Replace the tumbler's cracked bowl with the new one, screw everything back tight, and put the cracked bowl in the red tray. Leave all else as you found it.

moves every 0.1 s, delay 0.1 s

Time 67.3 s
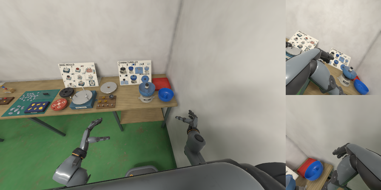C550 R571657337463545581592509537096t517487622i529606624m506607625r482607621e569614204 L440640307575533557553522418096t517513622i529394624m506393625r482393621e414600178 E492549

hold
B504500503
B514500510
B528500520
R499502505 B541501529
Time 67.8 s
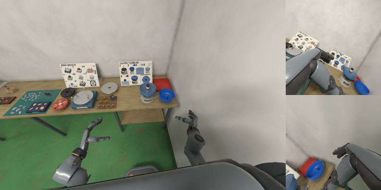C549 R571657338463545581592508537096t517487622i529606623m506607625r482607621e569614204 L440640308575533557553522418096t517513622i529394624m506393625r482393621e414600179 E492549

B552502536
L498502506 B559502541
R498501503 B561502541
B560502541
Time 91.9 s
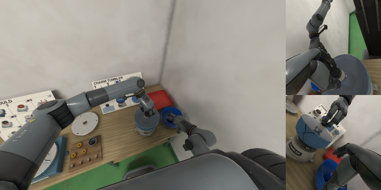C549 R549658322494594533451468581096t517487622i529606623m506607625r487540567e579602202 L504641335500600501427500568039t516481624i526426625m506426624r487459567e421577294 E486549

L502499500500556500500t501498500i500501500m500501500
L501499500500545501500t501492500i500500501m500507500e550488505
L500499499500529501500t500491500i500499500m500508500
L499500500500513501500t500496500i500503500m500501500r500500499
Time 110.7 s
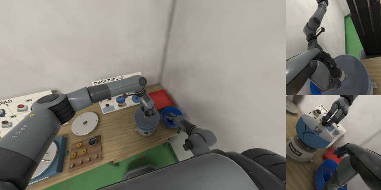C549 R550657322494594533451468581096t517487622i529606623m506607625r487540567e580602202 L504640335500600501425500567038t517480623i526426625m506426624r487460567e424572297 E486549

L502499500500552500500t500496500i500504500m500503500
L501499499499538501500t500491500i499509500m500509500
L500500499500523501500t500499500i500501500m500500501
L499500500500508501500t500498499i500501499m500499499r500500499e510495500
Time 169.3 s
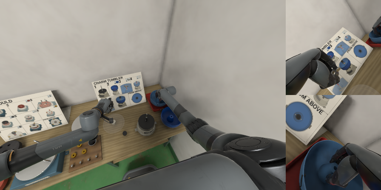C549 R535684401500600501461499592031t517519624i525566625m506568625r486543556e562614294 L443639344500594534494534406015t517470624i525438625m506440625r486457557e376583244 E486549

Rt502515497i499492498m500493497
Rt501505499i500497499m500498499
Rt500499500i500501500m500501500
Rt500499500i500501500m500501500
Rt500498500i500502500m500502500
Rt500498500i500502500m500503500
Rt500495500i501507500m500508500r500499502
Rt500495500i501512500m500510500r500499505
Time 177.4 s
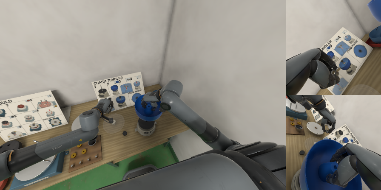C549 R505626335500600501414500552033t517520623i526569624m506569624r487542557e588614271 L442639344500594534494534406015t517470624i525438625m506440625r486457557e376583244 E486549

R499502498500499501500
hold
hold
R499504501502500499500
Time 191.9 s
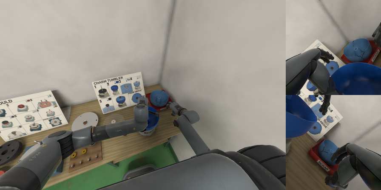C549 R553667355501595532461471587046t517515623i526578624m506578624r487540567e579620232 L503649354501597526495526404096t514513621i529394623m506393625r487460566e419603277 E486549

L519500492t503494502
L515500486t503497501
L509501482t503501500
L502501480t503503499
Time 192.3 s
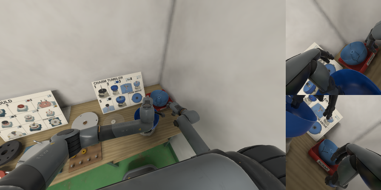C549 R553667355500595532461471587046t517515623i526578624m506578624r487540567e579620232 L510648352501596527495527404094t516504624i529394623m506393625r487460566e424604278 E486549

L495500481t502505498
L488500485t502505498
L483501491e483498494
L480501499t499503500
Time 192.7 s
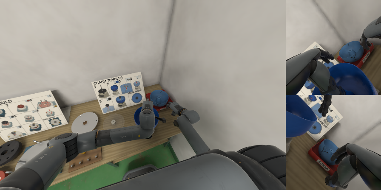C549 R553667355500595532461471587046t517515623i526578624m506578624r487540567e579620232 L508648345502596527495527404094t520504623i529394623m506393625r487460566e421606275 E486549

L479501508t497501500
L481501516t495499501
L486501521t494495501
L495500524t494494501
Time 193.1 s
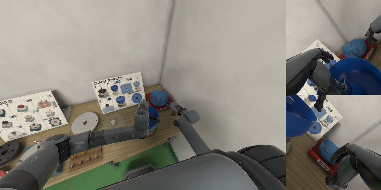C549 R552667355500595532461471587046t517515623i526578624m506578624r487540567e579620233 L501649346502596526495526404096t521514621i529394623m506393625r487460566e415604275 E486549

L505500522
L513499516
L518500508e517498510
L520499499t502498501
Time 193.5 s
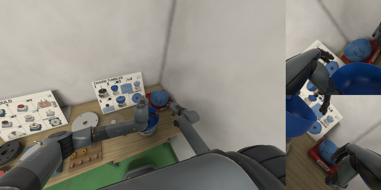C549 R553667355501595532461471587046t517515623i526578624m506578624r487540567e579620232 L503649354501596526495526404096t514509622i529394623m506393625r487460566e419603277 E486549

L519499493t503499500
L515500486
L509501481t504500500
L502501479
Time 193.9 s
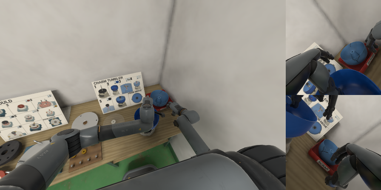C549 R553667355500595532461471587046t517515623i526578624m506578624r487540567e579620232 L510649352501596527494527404096t515506622i529394623m506393625r487460566e424604278 E486549

L495500481t503502500
L488501486t502503500e486500494
L482501492
L480501500
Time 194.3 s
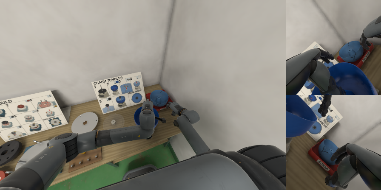C549 R552667355500595532461471587046t517515623i526578624m506578624r487540567e579620232 L508649345502596527495527404095t520505623i529394623m506393625r487460566e421605275 E486549

L480500508t497501500
L481500516t495499500
L486501521t494496500
L495500524t494494501
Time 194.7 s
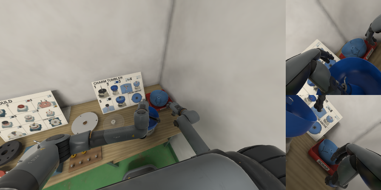C549 R552667355500595532461471587046t517515623i526578624m506578624r487540567e579620233 L501649346502596526495526404096t521514621i529394623m506393625r487460566e415604274 E486549

L505500522
L513500516t498496501e514496511
L518500508t500496501e517497510
L520499499t502497501
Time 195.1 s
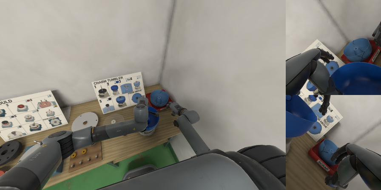C549 R553667355501595532461471587046t517515623i526578624m506578624r487540567e579620232 L502649354501596526495526404096t514510622i529394623m506393625r487460566e419603277 E486549

L519500492
L515500486t503500500
L509500482t504501500
L503500480t504502500
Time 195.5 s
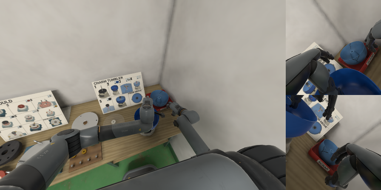C549 R553667355500595532461471587046t517515623i526578624m506578624r487540567e579620232 L510649352501596527495527404096t514506623i529394623m506393625r487460566e424604278 E486549

L495500481t504502500
L488501485e486501494
L484501491
L484500498
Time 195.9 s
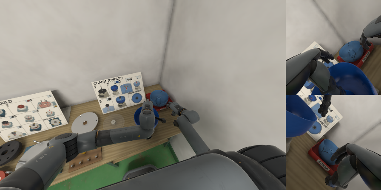C549 R552667355500595532461471587046t517515623i526578624m506578624r487540567e579620232 L508649345502596527495527404095t520505623i529394623m506393625r487460566e421605275 E486549

L485500504t497502499
L486500507t495501499
L487501509t494498500
L489501510t493496501
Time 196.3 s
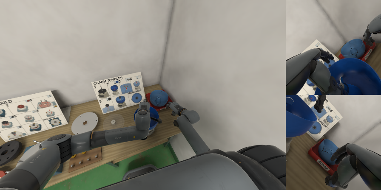C549 R552667355500595532461471587046t517515623i526578624m506578624r487540567e579620233 L503649345502596527495527404096t523511622i529394623m506393625r487460566e416605274 E486549

L493500510t493495501
L497500507t495494501
hold
Lt496495501
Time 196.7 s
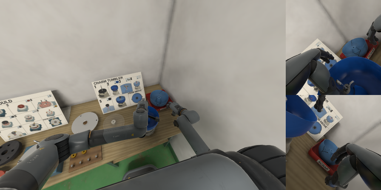C549 R553667355500595532461471587046t517515623i526578624m506578624r487540567e579620233 L501649347502596526495526404096t517513621i529394623m506393625r487460566e415604274 E486549

R500500500
L498500504
hold
Lt499496501
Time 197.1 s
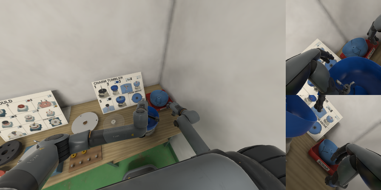C549 R553667355500595532461471587046t517515623i526578624m506578624r487540567e579620233 L501649347502596526495526404096t515512621i529394623m506393625r487460566e415604274 E486549

L499500502t500489504i499506502m500502500
L500498495t501491503i499513502m500507500
L502497487500500500500t501493502i499515501m500512500e497501498
L505498482499500500500t501500500i499511500m500512500e499502498
L507500479497500501500i499509500m500512500e502503497
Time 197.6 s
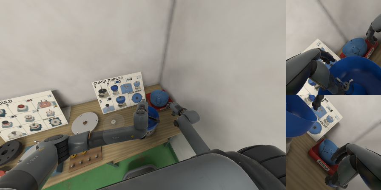C549 R553667355500595532461471587046t517515623i526578624m506578624r487540567e579620232 L502649344502596526495526404086t516506624i528407625m506400625r487460566e415604273 E486549

L508501479495500501500i499511500m500512500
L508502482495500500500i499510500m500512500
L505501489i499510500m500512500
Li500505500m500511500
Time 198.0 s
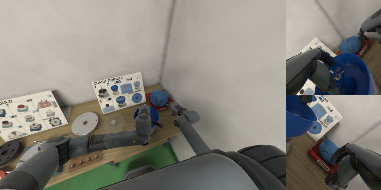C549 R553667355500595532461471587046t517515623i526578624m506578624r487540567e579620232 L504649335501598521495521402075t516509623i527420625m506416625r487460566e416606272 E486549

Li500505500m500505500
Lt501496501m500500499
L500500500t501491502i500504499m500501499r500500499
Lt500493500i500501499m500502500r500500501
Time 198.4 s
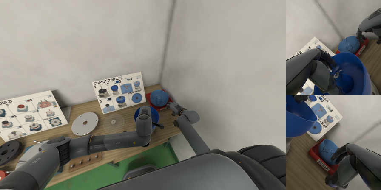C549 R553667355500595532461471587046t517515623i526578624m506578624r487540567e579620232 L505649334501598520495520402067t516508623i526426625m506425625r487460566e416607272 E486549

Lt500491500
Lt500491499i500499500r500500501
Lt500490499
Lt500489500
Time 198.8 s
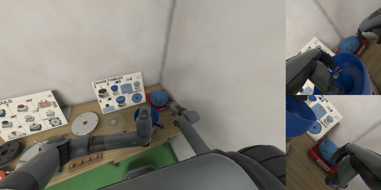C549 R553667355500595532461471587046t517515623i526578624m506578624r487540567e579620232 L505649334501598520495520402053t517497624i526428624m506427624r487460567e416607272 E486549

Lt500487500
Lt500497500i500501500m500502500r500500499
Lt500495500i500503500m500504499r500500498
Li500499500m500499500r500500499
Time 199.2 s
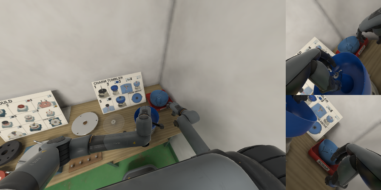C549 R553667355500595532461471587046t517515623i526578624m506578624r487540567e579620232 L505649334501598520495520402040t517484624i526427624m506427624r487460567e416607272 E486549

L500501500498503501500t500495500i500500501m500500501
L500503501494509501500t500499500i500499500m500499500r500500501
L499504501492512501500t500495499i500503499m500504499r500499500
L499504501491513501500t500498500i500502500m500502500r500500501
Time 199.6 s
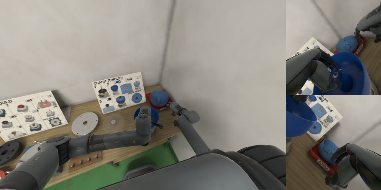C549 R553667355500595532461471587046t517515623i526578624m506578624r487540567e579620232 L505650334501599516489516402037t517481624i526428625m506428625r487460566e415605273 E486549

L499504501491513501500t500495500i500502500m500502500
L500504501491513501500r500501500e493485511
L500502501493510501500t500490498i500504499m500505498r500500497
L500501501497505501500t500499500i500499500m500501500r500499500
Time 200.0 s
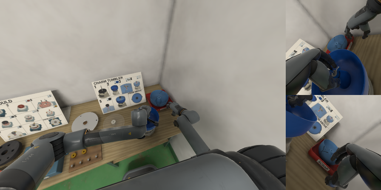C549 R553667355500595532461471587046t517515623i526578624m506578624r487540567e579620232 L505652334501600503470503405030t517477623i526430624m506431624r487460567e412600276 E486549

Lt500494499i500503500m500503500r500499499
Lt500503501i500499501m500498501r500500502
Lt500498501i500503501m500504501
Lt500498501i500504500
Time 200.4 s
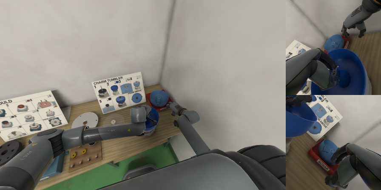C549 R553667355500595532461471587046t517515623i526578624m506578624r487540567e579620232 L505652334500600500466500406023t517472623i525432624m506433624r487459566e411599277 E486549

Lt500496500i499506500m500505500
Lt500495500i499506500m500501500
Lt500495500i500505500
Lt500498499i500502499m500503499
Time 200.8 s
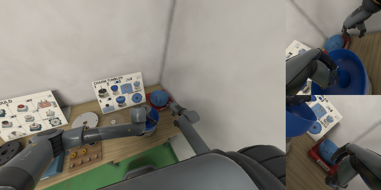C549 R553667355500595532461471587046t517515623i526578624m506578624r487540567e579620232 L505652334500600500466500406017t517470624i525437625m506436625r487460567e411599277 E486549

Lt501491497i500505498m500506498r500500498
Lt501487495i499507497m500509496r500500497
L500500500500501500500t501487496
L500500499500503500500r500500497
L499500499500513500500t502487496r500500497
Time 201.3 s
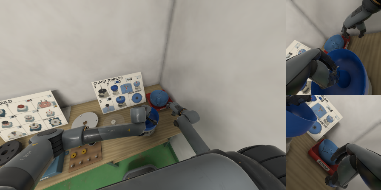C549 R553667355500595532461471587046t517515623i526578624m506578624r487540567e579620232 L505652334500600500465500406015t517468623i525439624m506436625r487460564e411599277 E486549

L499500499499529500500t502486496i499507498m500509496r500500497
L499500500499540500500t502485495m500510496r500500497
L499500499499544499500t500483495i499509498m500511496r500500497e487456521
L500500499499542499500t499482494i499510497
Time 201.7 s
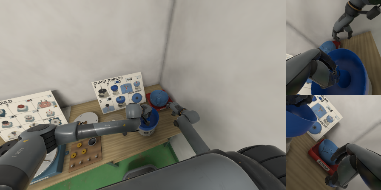C549 R553667355500595532461471587046t517515623i526578624m506578624r487540567e579620232 L505653334499600500434500425014t519468623i525438624m506437624r487460561e406591280 E486549

L500500499499538499500t497483494r500499498
L500500499500535499500t497486495m500505498r500499498
L500499499500528500500t497484495
L500499499500522500500
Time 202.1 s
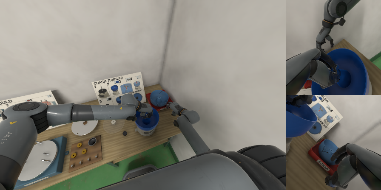C549 R553667355500595532461471587046t517515623i526578624m506578624r487540567e579620232 L504653334500600500404500473012t520467623i525437625m506440624r487459558e407571290 E486549

L501499499500520500500t497483494i499512496m500506498r500499499
L501499499500520500500
L501499499500520500500
L501499498500520500500e511507503
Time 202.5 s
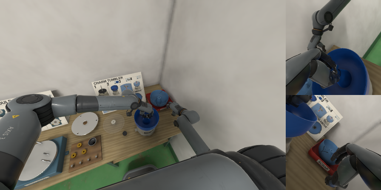C549 R553667355500595532461471587046t517515623i526578624m506578624r487540567e579620232 L504653335500600500400500503012t520467623i525436625m506441624r487458557e412569293 E486549

L500499498500520500500
L500500497500520500500t494483494i499513496m500503498r500499500
L500500496500520500500t497483494m500499500
L500500496499520500500
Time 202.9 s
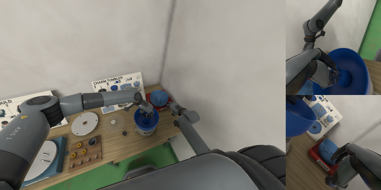C549 R553667355500595531461471588046t517515623i526578624m506578624r487540567e579620232 L504652335500600501405500530010t518467623i525435625m506445622r486458556e416572294 E486549

L500500496499514500500
hold
Lt494484495m500502499
hold
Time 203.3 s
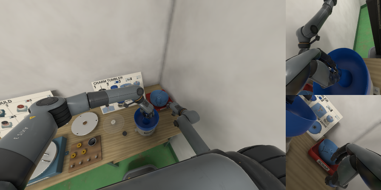C549 R553667355500595531461471588046t517515623i526578624m506578624r487540567e579620232 L504652335501600500411501546012t520467623i525435626m506444622r486457556e420574295 E486549

Lt495487496i499511497
Lt498495498i500504499m500499500
Lt500500499i500499500m500498501
Lt500501500i500499500m500497501
Lt499501500i500498500m500497501
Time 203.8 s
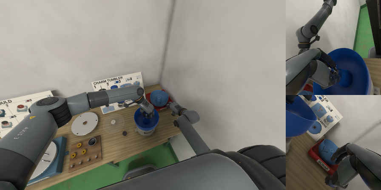C549 R553667355500595531461471588046t517515623i526578624m506578624r487540567e579620232 L505652335501600500411501546014t521469623i525434626m506444622r486457556e420574295 E486549

L498500496t499501500i500497500m500496500
Lt499504500i500495500m500493501r500501501
Lt498510500i501492499m500487502r500501505
L498500498500501501500t497511500r500503506
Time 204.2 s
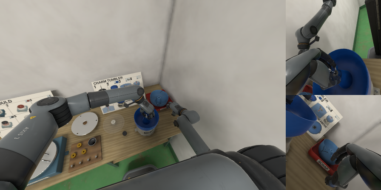C549 R553667355500595532461471587046t517515623i526578624m506578624r487540567e579620232 L505652334501600500412501547023t520473624i526429626m506438623r486457557e421574295 E486549

R499499500 L497500499t497506500i500495498m500492501r500502507
Lt498501500i500500499r500501505
R500500500 L500500501i500502500r500500504
L500499501i500503501m500499500
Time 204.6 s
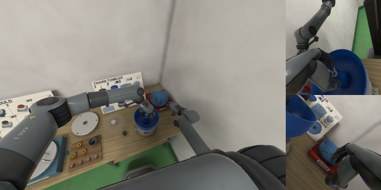C549 R553666355500595532461471587046t517515623i526578624m506578624r487540567e579620233 L504652334500600500412500548039t517481624i526424624m506428624r487460565e421574295 E486549

L500489501t500499500i500504500e498491502
L499476500e494484503
L498463500500499500500i500504500e489479502
L497455500501497499500t500501500i500499500m500499500e484477500
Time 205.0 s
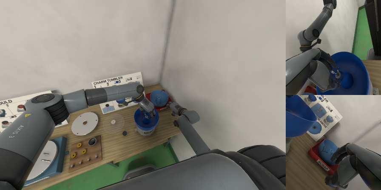C549 R553667355500595532461471587046t517515623i526578624m506578624r487540567e579620232 L504646334500600500412500547036t517480624i526428624m506427624r487460567e420571296 E486549

L487459502503489498500
L476471502505480496500t500502500i500497500m500498500
L467484502506474494500t500502500m500498500
L463493501507472493500t500502500i500498500m500498500
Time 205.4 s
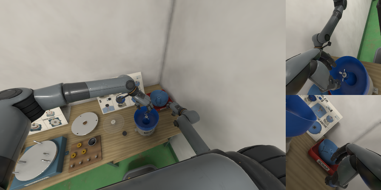C549 R552667355500595532461471587046t517515623i526578624m506578624r487540567e579620232 L497630336504600507404502528039t517481624i526426625m506426624r487460567e406561292 E486549

L463498502508471493500t500502500i500498500m500498500
L464498502508470493500i500498500
L466499501506470493500t500502500i500498500m500498500
L466499501504470493500t500502500i500498500
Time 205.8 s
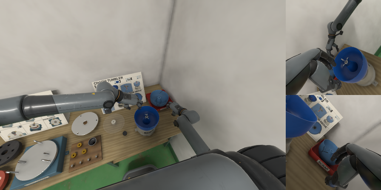C549 R553667355500595532461471587046t517515623i526578624m506578624r487540567e579620232 L482629337508598520402511486043t517483624i526424625m506423624r487460567e388555278 E486549

L465500502502470495500t500502500i500498500m500498500
L463501504501469496500
L463502505498469497500t500501500
L463503506495469498500
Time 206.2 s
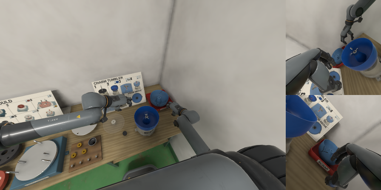C549 R553667355500595532461471587046t517515623i526578624m506578624r487540567e580620232 L467628338506597526419519445047t517485624i526422625m506421624r487460567e377566260 E486549

L464503507493469498500
L466504506492469498500
L466506506491471498500
L467509506491473498500
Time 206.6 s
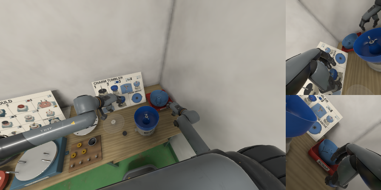C549 R553667355500595532461471587046t517515623i526578624m506578624r487540567e579620232 L452629340500599516452514414047t517485624i526422625m506421624r487460567e374572251 E486549

L469515505491474499500
L472523504491477499500
L479533504494482499500
L485544503496487499500e508521501
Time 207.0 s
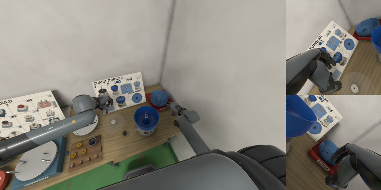C549 R553667355500595532461471587046t517515623i526578624m506578624r487540567e579620232 L439637342500600503485503401047t517485624i526422625m506421624r487460567e375576249 E486549

L492551501498493500500e510523501
L497551500
L500551499
L500549499500500500500
